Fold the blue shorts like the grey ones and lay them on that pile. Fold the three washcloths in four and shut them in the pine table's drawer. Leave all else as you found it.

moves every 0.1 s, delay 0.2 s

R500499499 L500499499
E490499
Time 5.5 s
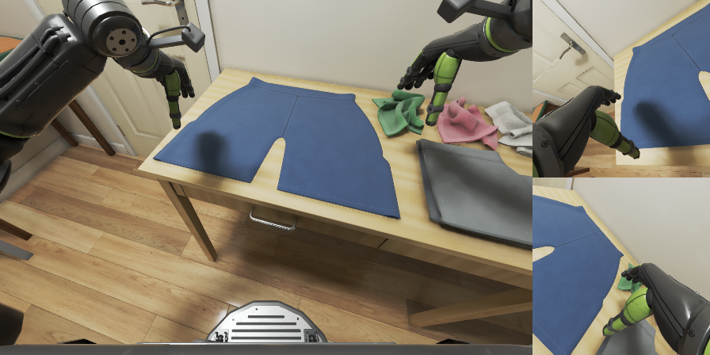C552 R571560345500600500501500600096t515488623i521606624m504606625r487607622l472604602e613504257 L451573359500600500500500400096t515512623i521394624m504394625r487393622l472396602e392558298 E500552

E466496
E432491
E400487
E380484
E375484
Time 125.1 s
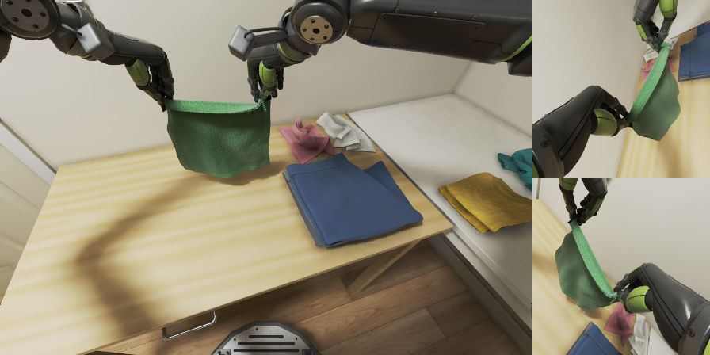C549 R498560358500599517447486583000t515553619i523560627m504548622r488548622l472550609e583519301 L444559358500599517443514419000t515460625i522445626m503452626r487453622l472451609e379540281 E500549

hold
hold
hold
hold
hold
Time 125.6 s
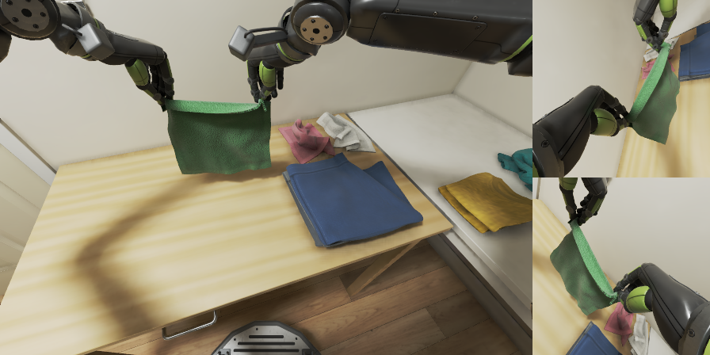C549 R498560358500599517447486583000t515553619i523560627m504548622r488548622l472550609e583519301 L444559358500599517443514419000t515460625i522445626m503452626r487453622l472451609e379540281 E500549

hold
hold
hold
hold
hold
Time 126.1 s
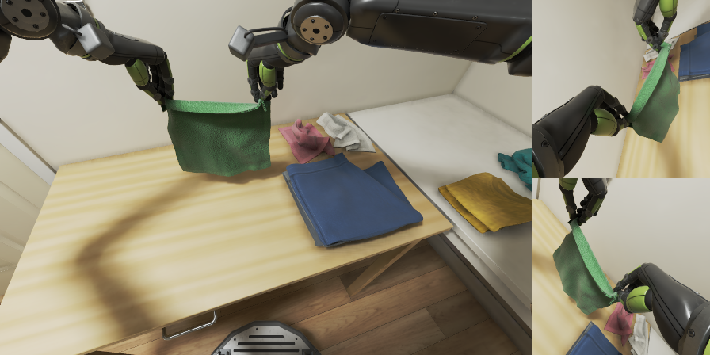C549 R498560358500599517447486583000t515553619i523560627m504548622r488548622l472550609e583519301 L444559358500599517443514419000t515460625i522445626m503452626r487453622l472451609e379540281 E500549

hold
hold
hold
hold
hold
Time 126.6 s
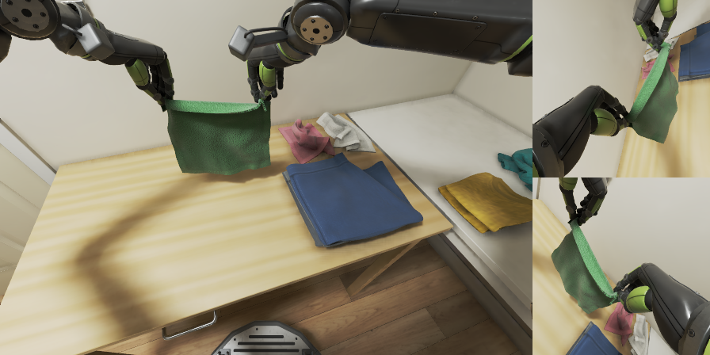C549 R498560358500599517447486583000t515553619i523560627m504548622r488548622l472550609e583519301 L444559358500599517443514419000t515460625i522445626m503452626r487453622l472451609e379540281 E500549

hold
hold
hold
hold
hold
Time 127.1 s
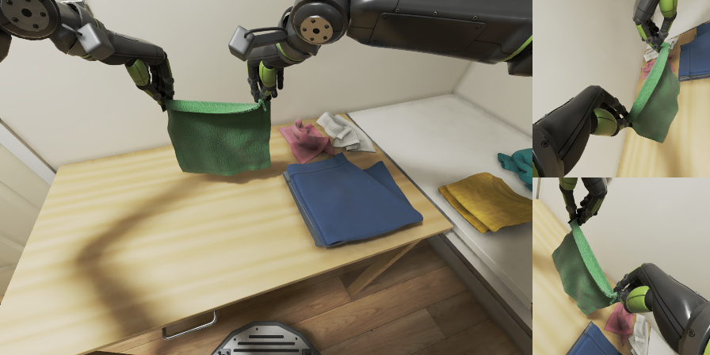C549 R498560358500599517447486583000t515553619i523560627m504548622r488548622l472550609e583519301 L444559358500599517443514419000t515460625i522445626m503452626r487453622l472451609e379540281 E500549

hold
B494503503
B485508508
R500498496500500499500 B475514514
B466519519
B457523523
